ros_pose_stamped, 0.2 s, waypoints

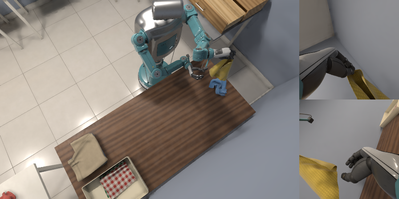R 536 65 298, 76 54 36, 58 -82 0, 29, tips 15 25 124, 21 69 125, 4 70 126. L 608 129 580, 42 70 -58, -29 -50 -82, 0, tips 13 -41 124, 21 -48 125, 4 -51 125. Base. Camera 783 -613 1487, -24 16 -96, 55 83 0
right_pose: {position: {x: 0.5358, y: 0.0653, z: 0.2979}, orientation: {x: -0.539, y: -0.172, z: -0.786, w: 0.250}}
right_gripper: {position: 0.0291}
right_thumb: {thumb_x: 0.0153, thumb_y: 0.0251, thumb_z: 0.1244}
right_index: {index_x: 0.0211, index_y: 0.0690, index_z: 0.1254}
right_middle: {middle_x: 0.0044, middle_y: 0.0695, middle_z: 0.1255}
left_pose: {position: {x: 0.6079, y: 0.1291, z: 0.5805}, orientation: {x: -0.857, y: 0.233, z: -0.122, w: 0.443}}
left_gripper: {position: 0.0000}
left_thumb: {thumb_x: 0.0129, thumb_y: -0.0415, thumb_z: 0.1244}
left_index: {index_x: 0.0214, index_y: -0.0478, index_z: 0.1248}
left_middle: {middle_x: 0.0040, middle_y: -0.0508, middle_z: 0.1252}
base: {forward: 0.0000, left: 0.0000, turn_left: 0.000}

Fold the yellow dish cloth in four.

right_pose: {position: {x: 0.5242, y: 0.0732, z: 0.3050}, orientation: {x: -0.555, y: -0.147, z: -0.790, w: 0.214}}
right_gripper: {position: 0.0300}
right_thumb: {thumb_x: 0.0154, thumb_y: 0.0243, thumb_z: 0.1245}
right_index: {index_x: 0.0211, index_y: 0.0691, index_z: 0.1256}
right_middle: {middle_x: 0.0044, middle_y: 0.0697, middle_z: 0.1257}
left_pose: {position: {x: 0.6045, y: 0.1336, z: 0.5805}, orientation: {x: -0.860, y: 0.223, z: -0.115, w: 0.445}}
left_thumb: {thumb_x: 0.0196, thumb_y: -0.0744, thumb_z: 0.1074}
left_index: {index_x: 0.0182, index_y: -0.0269, index_z: 0.1138}
left_middle: {middle_x: 0.0049, middle_y: -0.0404, middle_z: 0.1188}
base: {forward: -0.0001, left: -0.0002, turn_left: 0.000}
